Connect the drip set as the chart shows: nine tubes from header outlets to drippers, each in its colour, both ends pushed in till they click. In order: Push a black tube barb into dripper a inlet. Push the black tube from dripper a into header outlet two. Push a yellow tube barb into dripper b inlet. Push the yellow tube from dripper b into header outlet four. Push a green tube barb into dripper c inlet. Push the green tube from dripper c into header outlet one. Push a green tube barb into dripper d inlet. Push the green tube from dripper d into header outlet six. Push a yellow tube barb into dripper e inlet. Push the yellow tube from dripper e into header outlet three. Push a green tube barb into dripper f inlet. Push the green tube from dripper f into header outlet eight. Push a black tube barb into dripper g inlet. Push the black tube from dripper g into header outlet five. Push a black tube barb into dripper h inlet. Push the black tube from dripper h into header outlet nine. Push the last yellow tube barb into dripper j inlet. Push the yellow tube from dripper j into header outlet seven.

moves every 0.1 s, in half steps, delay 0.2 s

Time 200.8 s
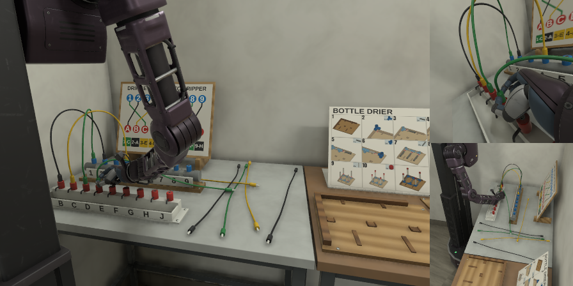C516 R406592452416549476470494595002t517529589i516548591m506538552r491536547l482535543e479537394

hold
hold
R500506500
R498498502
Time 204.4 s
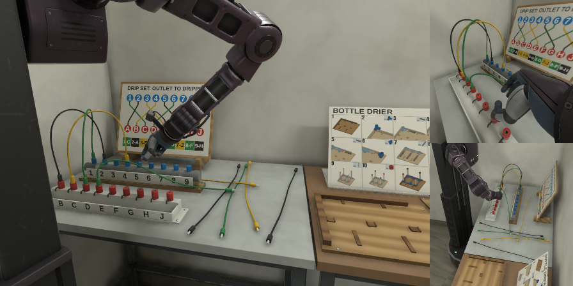C516 R453566444447584487477501597012t514522590i514557592m506536563r491534555l482533550e526481415

R526484496501500486500
hold
hold
hold
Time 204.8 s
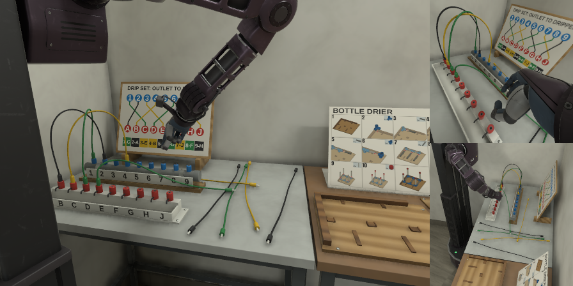C516 R462562443458590489479502598012t514522590i514557592m506536563r491534555l482533550e529474411

hold
B500500501
B500500508
B500500522
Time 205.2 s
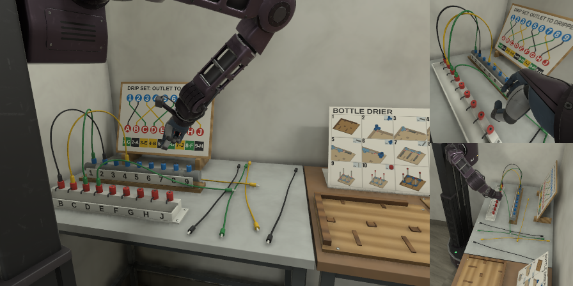C516 R462562443458590489479502598012t514522590i514557592m506536563r491534555l482533550e529474411

B500501537
B500501551
B500501562
B500500570
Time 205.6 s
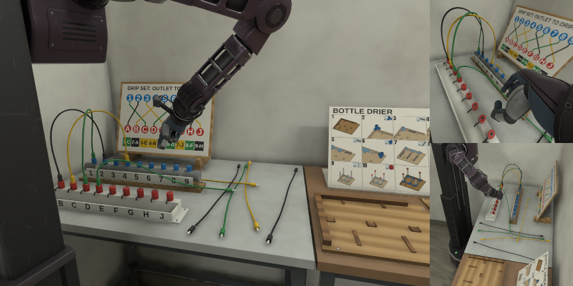C516 R455562447459590485470502595012t514522590i514557592m506536563r491534555l482533550e525474422

B500501574
B500501576
B500501573
B501500568
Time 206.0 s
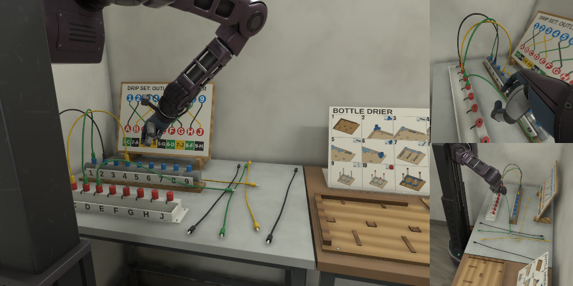C516 R442562453463590478453502588012t514522590i514557592m506536563r491534555l482533550e514474443

B501501560
B500501549
B500501535
B500500521
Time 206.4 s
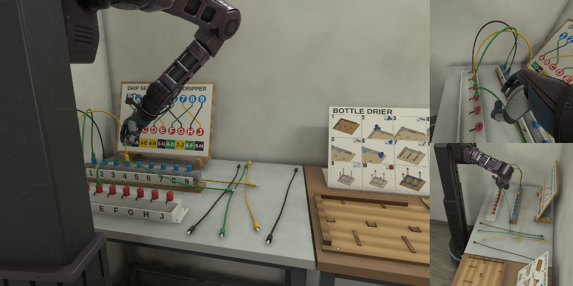C516 R427562456468590471437502578012t514522590i514557592m506536563r491534555l482533550e500474459

hold
hold
hold
hold
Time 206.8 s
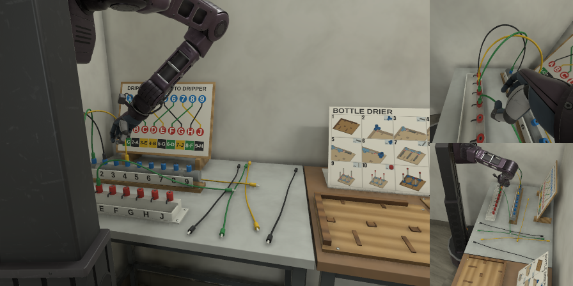C516 R423562457469590469433502574012t514522590i514557592m506536563r491534555l482533550e498474462

hold
hold
R496498496500500502500
R494496492498498506500
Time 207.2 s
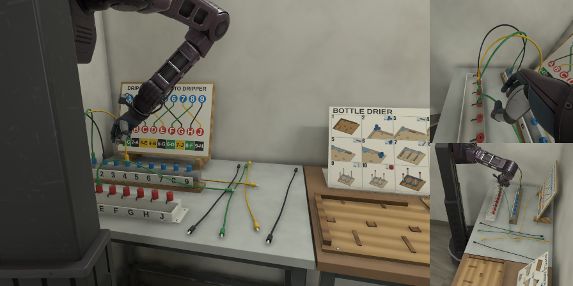C516 R423562457469590469433502574012t514522590i514557592m506536563r491534555l482533550e497474462

R487494487495496510500e510508493
R485490481493492512500e511510491
R482488475491490517500e517514487
R484488469489488517500e519520483
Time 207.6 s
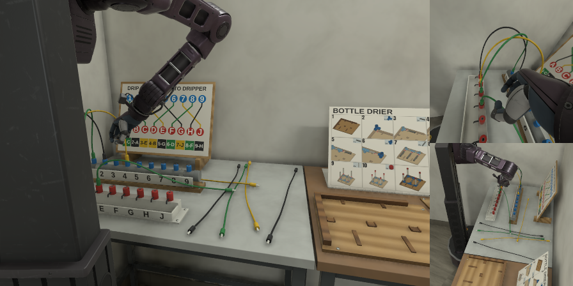C516 R421561455465588467431501573012t514522590i514557592m506536563r491534555l482533550e499476461

R490490465487486517500e525522478
R496492460487484515500e528528472
R505498458487482509500e528528470
R515506457486482503500e532526466
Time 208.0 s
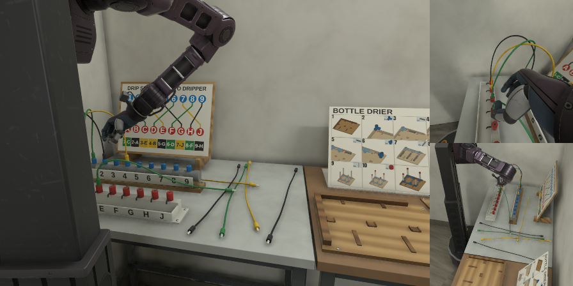C516 R419558447459579455424498565012t514522590i514557592m506536563r491534555l482533550e503480457

R528516460488482495500e534528462
R542526463491482487500e537528456
R556540471497486476500e535524456
R567548480500492468500e533522454
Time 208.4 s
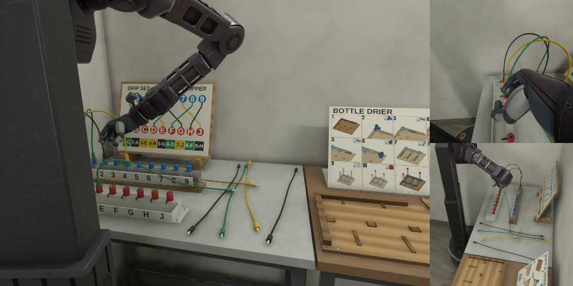C516 R424560439466576444417503556012t514522590i514557592m506536563r491534555l482533550e510486450

R580556495504498460500e533516454
R593562508509504451500e533514452
R604562522515512447500e531510452
R614554535521518445500
